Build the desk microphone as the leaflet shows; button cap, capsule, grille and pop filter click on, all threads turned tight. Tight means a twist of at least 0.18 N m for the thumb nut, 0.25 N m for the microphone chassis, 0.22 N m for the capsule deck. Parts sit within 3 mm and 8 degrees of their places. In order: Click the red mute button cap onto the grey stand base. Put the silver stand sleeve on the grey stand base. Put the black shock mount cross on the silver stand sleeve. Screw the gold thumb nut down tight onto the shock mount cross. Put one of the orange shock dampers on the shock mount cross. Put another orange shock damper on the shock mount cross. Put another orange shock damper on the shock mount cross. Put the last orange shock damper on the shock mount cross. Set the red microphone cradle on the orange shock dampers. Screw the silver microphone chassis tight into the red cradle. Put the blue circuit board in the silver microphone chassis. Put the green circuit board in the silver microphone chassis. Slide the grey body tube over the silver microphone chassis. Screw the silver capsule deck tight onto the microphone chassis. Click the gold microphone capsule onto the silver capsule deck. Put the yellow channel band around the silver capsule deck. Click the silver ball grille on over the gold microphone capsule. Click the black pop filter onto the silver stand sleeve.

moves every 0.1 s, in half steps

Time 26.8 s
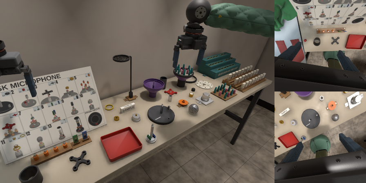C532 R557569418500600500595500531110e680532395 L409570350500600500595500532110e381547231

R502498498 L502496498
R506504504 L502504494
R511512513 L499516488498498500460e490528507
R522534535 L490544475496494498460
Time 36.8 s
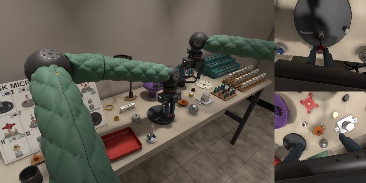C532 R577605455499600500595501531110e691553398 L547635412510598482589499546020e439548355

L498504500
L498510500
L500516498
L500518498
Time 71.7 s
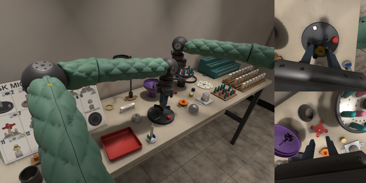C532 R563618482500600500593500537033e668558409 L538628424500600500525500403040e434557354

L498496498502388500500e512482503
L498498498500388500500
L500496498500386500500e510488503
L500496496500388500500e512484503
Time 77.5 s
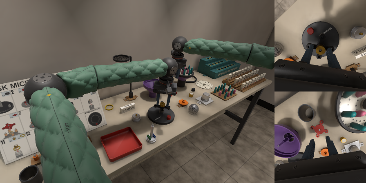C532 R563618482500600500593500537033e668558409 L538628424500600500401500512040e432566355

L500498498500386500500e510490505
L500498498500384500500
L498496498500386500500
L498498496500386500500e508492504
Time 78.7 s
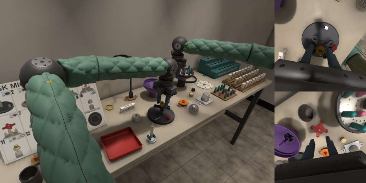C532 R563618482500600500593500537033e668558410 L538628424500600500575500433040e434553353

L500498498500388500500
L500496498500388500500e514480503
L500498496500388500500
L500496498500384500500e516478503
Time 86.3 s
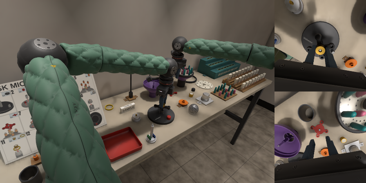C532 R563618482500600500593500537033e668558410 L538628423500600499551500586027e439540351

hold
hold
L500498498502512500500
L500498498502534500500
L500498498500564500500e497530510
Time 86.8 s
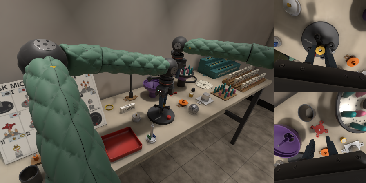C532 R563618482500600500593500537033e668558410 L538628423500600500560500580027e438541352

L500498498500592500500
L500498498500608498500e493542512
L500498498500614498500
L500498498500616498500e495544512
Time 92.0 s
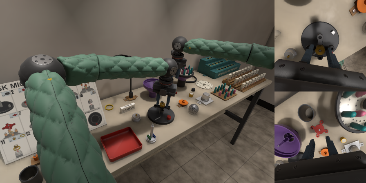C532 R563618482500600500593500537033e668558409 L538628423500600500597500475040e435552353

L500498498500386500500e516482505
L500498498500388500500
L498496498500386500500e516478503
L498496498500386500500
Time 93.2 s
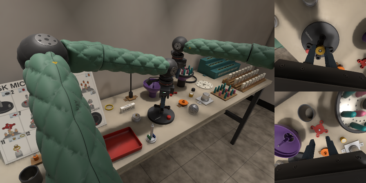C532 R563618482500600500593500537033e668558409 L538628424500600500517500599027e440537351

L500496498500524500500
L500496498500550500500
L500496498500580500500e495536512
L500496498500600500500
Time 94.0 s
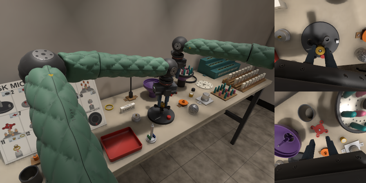C532 R563618482500600500593500537033e668558409 L538628424500600500599500512027e436548353

L500496498500614500500
L500496498500614500500e499538512
L500496498500616500500
L500496498500616500500e501534510
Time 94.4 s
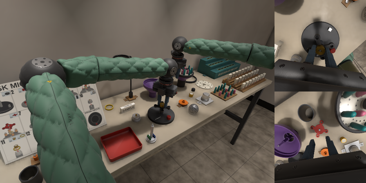C532 R563618482500600500593500537033e668557409 L538628424500600500576500435027e434554353

L500496498500614500500
L500496498500616500500e501534510
L500496498498616500500
L500496498498614500500e503530510
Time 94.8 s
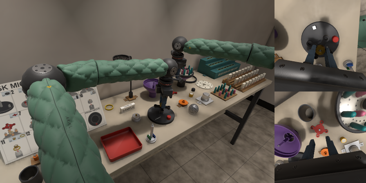C532 R563618482500600500593500537033e668557409 L538628424500600500500500400027e433559354

L500496498500614498500
L500496498500612498500e502530508
L500496498500614500500
L500496498500612500500e502528508
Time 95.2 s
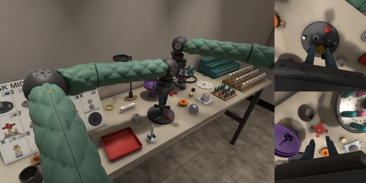C532 R563618482500600500593500537033e668558409 L538628424500600500434500425027e432563355

L500496498500616500500
L500496498500616500500e504524508
L500496498500614500500
L500496498500610500500e504526508
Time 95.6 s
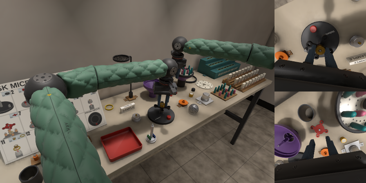C532 R563618482500600500593500537033e668558409 L538628424500600500400500508028e432567355

L500498498500594500500
L500498496500570500500e504516506
L500498496500538500500
L500498498500516500500
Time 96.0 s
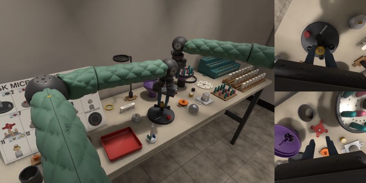C532 R563618482500600500593500537033e668557410 L538628423500600500412499547027e432569355

hold
hold
L500498498500502498513
hold
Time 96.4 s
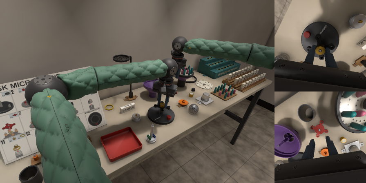C532 R563618482500600500593500537033e668558410 L538628424500600500412500548038e432569355

hold
L498496498500500500500
L498494496
L500484496
L498470496500498500500
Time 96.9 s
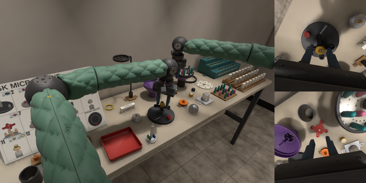C532 R563618482500600500593500537033e668557410 L538628423500600500413500548040e432569355

L483456491500488500500
L463450478500472500489e475480478
L427464458500444500500e445480453
L396484442500420500500e420490431
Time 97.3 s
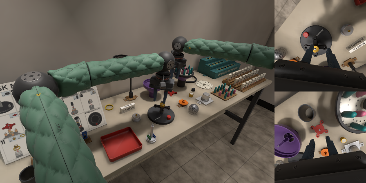C532 R563618482500600500593500537033e668558410 L530619419500600500404500528029e425563349

L378496435500406500500e409498415
L376498431500402500500e410500407
L378496433500402500500e416502403
L374496432498400500500e417506395
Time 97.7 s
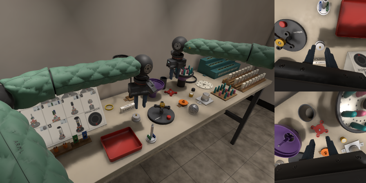C532 R563618482500600500593500537033e668558409 L504619405500600501409500459029e404562327

L378498431498402500500e425510394
L378498433500402502500e431510390
L376498433500402502500e437510386
L374498432498400500500e443514381
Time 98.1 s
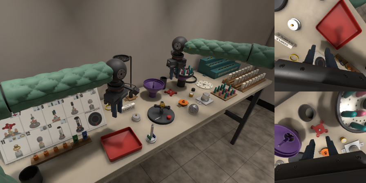C532 R563618481500600500593500537033e668558410 L478619391500600501459501409029e389563301

L376496431498400500500e449518379
L378496433500402500500e459522382
L378498433500402502500e465524382
L382500435498404500500e473528389
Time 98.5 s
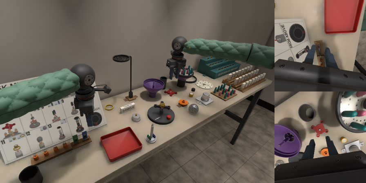C532 R562618481500600500593500537033e668558410 L451619376500600501531501405029e379567273

L386518437498408500500e480530395
L398536444498418502500
L434548464500444502500
L465552480500470502500
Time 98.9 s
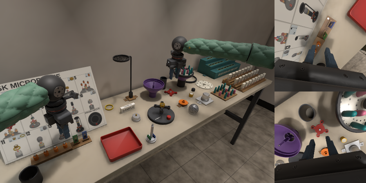C532 R562618481500600500593500537033e668558410 L430626365501600500578500438029e375574251

L492534493
L500510498500498500500
L504498500
hold
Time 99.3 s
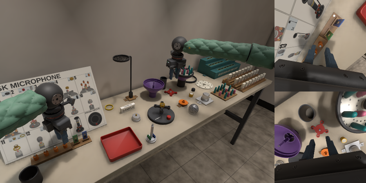C532 R562618482500600500593500537033e668558410 L429631364500600500581500441029e375576249

hold
hold
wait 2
L504496500
L504494500
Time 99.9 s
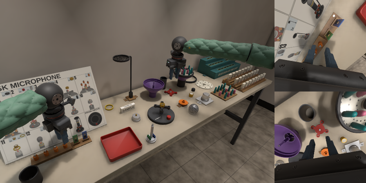C532 R562618481500600500593500537033e668558410 L429631364500600500581500441029e375575250

hold
hold
hold
L502502498
L502510498
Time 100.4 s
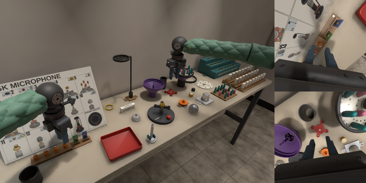C532 R562618481500600500593500537033e668558410 L429631364500600500581500441029e375576250

L502524500
L502534500
L502536498
L502528498
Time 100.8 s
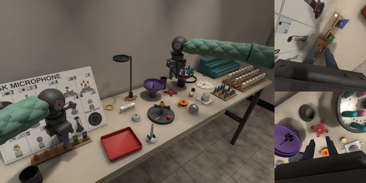C532 R562618481500600500593500537033e668558410 L429637364500600500581500441029e375578250

L502516498
hold
hold
L502496500500500502471
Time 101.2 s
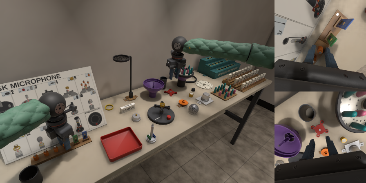C532 R562618481500600500593500537033e668558410 L429641364500600500581500441029e375578250

hold
L504498500500500500500
hold
L502496498
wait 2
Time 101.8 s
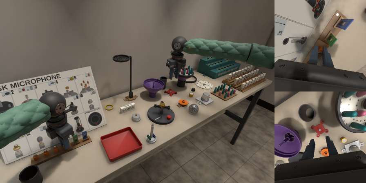C532 R562618481500600500593500537033e668558410 L429641364500600500581500441014e375578250

hold
L502486498
L502470498e503486514
L504440500
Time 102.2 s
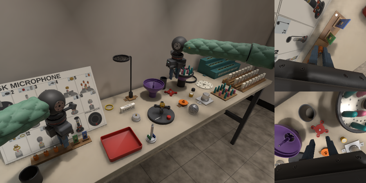C532 R562618481500600500593500537033e668558410 L429637364500600500581500441014e375577250

L512412503500498500500
L537404514500492500500
L566412528498484500500e511458575
L597446544498476500500e516452603
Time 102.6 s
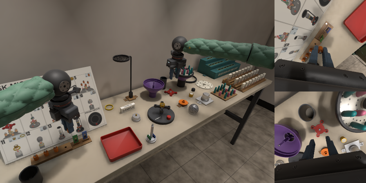C532 R562618481500600500593500537033e668558410 L439619369500600500586500448014e376571257

L620472555500470500500e526456627
L628492556500470500500e534466636
L634494558500468500500e541466640
L632496556500468500500e551468639
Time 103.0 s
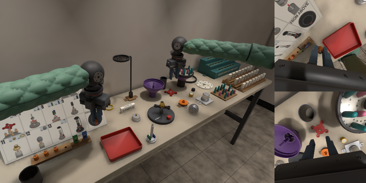C532 R562618482500600500593500537033e667558410 L465617382500600499595500469014e382561283

L632496556500468500500e556472637
L628498554500468500500e564476632
L628498556500468500500e572476630
L630498558502468500500e580480627
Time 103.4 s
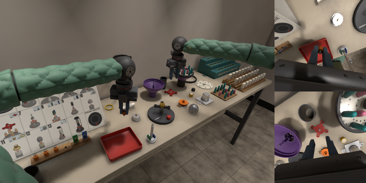C532 R563618482500600500593500537033e668558410 L493617394499600498600501492014e395554310

L628498556502470498500e585484619
L628496556500468498500e591484615
L626496556500468500500e597488610
L624496555502470500500e600492602
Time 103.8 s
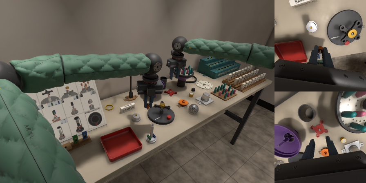C532 R563618482500600500593500537033e668558410 L520617407500600498599501516014e414549334

L615500551502472500500e598496590
L591510539502478498500e578506569
L556522525502486498500
L521522511502492498500
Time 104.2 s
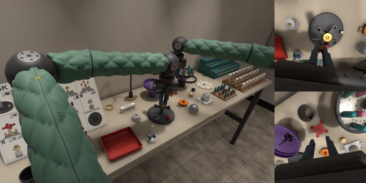C532 R563618482500600500593500537033e668558410 L537621415500600498596500530014e430548348

L504514500
L498506496500500500500
hold
hold
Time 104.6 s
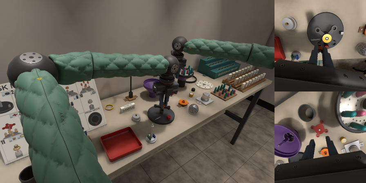C532 R563618482500600500593500537033e668558409 L537622415501600498595500530014e431549349

hold
hold
hold
L496496496
L494496496
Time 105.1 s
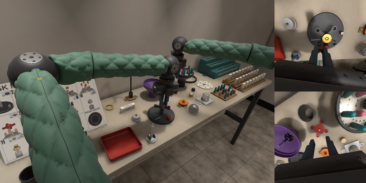C532 R563618482500600500593500537033e668558409 L537622415500600498595500530014e431549349

hold
L498498496
hold
hold
L500498498
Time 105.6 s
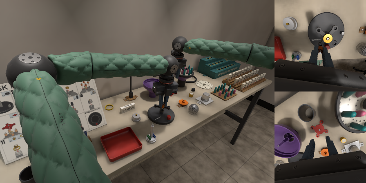C532 R563618482500600500593500537033e668558409 L536622415500600498595500530014e430549349

L500502498502500500500
L500510498
L498518498
L498520498
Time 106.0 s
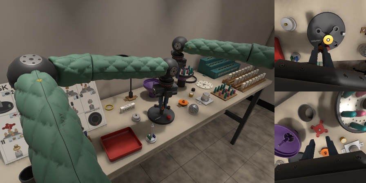C532 R563618482500600500593500537033e668558409 L536625415500600499595500530014e430551349

L500516498
hold
L498502498
hold
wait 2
